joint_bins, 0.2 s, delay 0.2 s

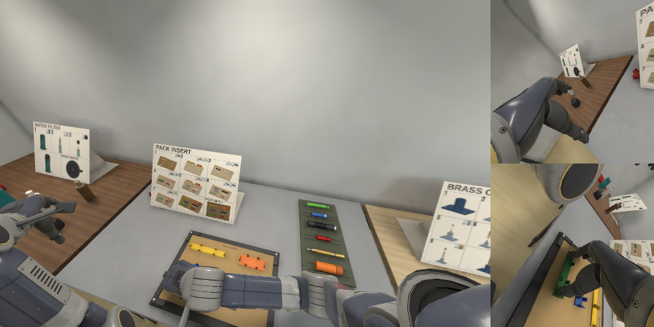R joints 4 27 -76 106 7 -78 15, 325 121 33, 16 -9 -98, 50 87 0, 78, tips 16 5 126, 20 92 128, 4 105 126, -13 107 121, -28 104 103. L joints 20 35 13 118 -2 -94 -8, 484 427 253, 33 18 -93, -82 -43 -37, 96, tips 15 12 123, 21 -106 124, 4 -106 125, -13 -107 122, -28 -104 102. Torso joints 627. Base. Head -13 37. Camera 117 -17 643, 78 -18 -60, -22 -98 0

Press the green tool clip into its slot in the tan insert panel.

128 128 128 128 128 128 128 254 128 128 128 128 128 128 128 128 128 128 128 128 128 128 128 128 128 128 128 128 128 128 255 128 128 128 128 128 128 128 128 128 128 128 128 128 128 128 128 128 128 128 128 128
